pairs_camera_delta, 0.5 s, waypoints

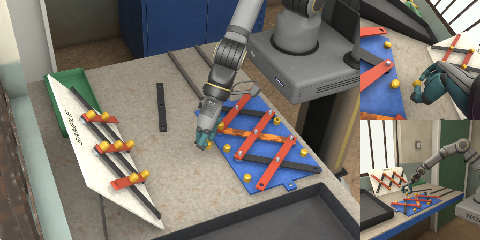R 64 58 1147, -2 75 66, -53 55 -64, 6, tips 14 26 89, 15 52 88, 5 36 60. Base. Camera 830, 2 -75 -66

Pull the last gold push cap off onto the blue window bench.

position x=+33 y=-46 z=+46 rotation rx=+0.1 ry=+0.0 rz=+0.0 grip=+11 thumb thumb_x=-1 thumb_y=-6 thumb_z=+1 index index_x=-1 index_y=+7 index_z=+4 middle middle_x=+0 middle_y=+0 middle_z=+2 | base forward=-1 left=+1 turn_left=+0.0
